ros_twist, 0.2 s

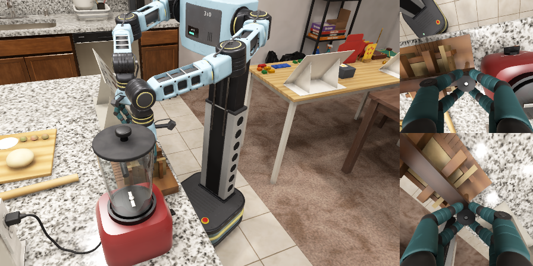R 527 41 163, -1 0 -100, 44 -90 0, 8, tips 19 -13 129, 19 11 130, -19 12 130, -19 -12 130. L 617 256 164, -4 -1 -100, 55 83 -3, 9, tips 19 12 130, 19 -13 130, -19 -11 130, -19 12 130. Base. Camera 1023 826 729, -62 -55 -56, -69 73 5

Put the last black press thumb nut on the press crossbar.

right_twist: {linear: {x: 0.003, y: 0.002, z: 0.000}, angular: {x: 0.01, y: -0.03, z: -1.96}}
right_gripper: {position: 0.000}
right_thumb: {thumb_x: 0.000, thumb_y: 0.000, thumb_z: 0.000}
right_index: {index_x: 0.000, index_y: -0.002, index_z: -0.004}
right_middle: {middle_x: 0.000, middle_y: 0.000, middle_z: 0.000}
right_ring: {ring_x: 0.000, ring_y: 0.000, ring_z: 0.000}
left_twist: {linear: {x: 0.001, y: 0.002, z: 0.000}, angular: {x: -0.04, y: -0.02, z: -1.98}}
left_gripper: {position: 0.000}
left_thumb: {thumb_x: 0.000, thumb_y: 0.000, thumb_z: 0.000}
left_index: {index_x: 0.000, index_y: 0.000, index_z: 0.000}
left_middle: {middle_x: 0.000, middle_y: -0.001, middle_z: -0.007}
left_ring: {ring_x: 0.000, ring_y: 0.000, ring_z: 0.000}
cmd_vel: {linear: {x: 0.000, y: 0.000}, angular: {z: 0.00}}
